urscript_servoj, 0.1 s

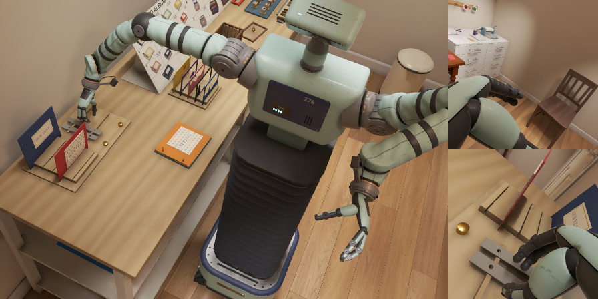R joints -8 95 -68 59 24 51 56, 155 -713 70, 0 12 -99, 99 -11 -2, 26, tips 12 20 104, 20 59 105, 5 59 106. L joints -20 145 32 126 -145 48 -8, 497 205 498, 68 -58 -44, -61 -78 9, 81, tips 13 10 103, 18 -89 104, 3 -89 105. Torso joints 342. Base. Camera 1059 99 1322, -62 -18 -76, -41 90 11
servoj([-0.1447, 1.6499, -1.1887, 1.0322, 0.4104, 0.8977, 0.9719]) # right
rq_move(172) # right
set_thumb([0.012, 0.020, 0.104]) # right
set_index([0.020, 0.059, 0.105]) # right
set_middle([0.005, 0.059, 0.106]) # right
servoj([-0.3530, 2.5286, 0.5636, 2.2022, -2.5260, 0.8316, -0.1314]) # left
rq_move(0) # left
set_thumb([0.013, 0.010, 0.103]) # left
set_index([0.018, -0.089, 0.104]) # left
set_middle([0.003, -0.089, 0.105]) # left
set_torso([0.342])
set_base([0.000, 0.000, 0.0000])

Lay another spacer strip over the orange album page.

servoj([-0.1429, 1.5931, -1.1468, 0.9346, 0.3782, 0.9507, 0.7994]) # right
set_thumb([0.013, 0.020, 0.105]) # right
set_base([0.000, 0.000, 0.0002])
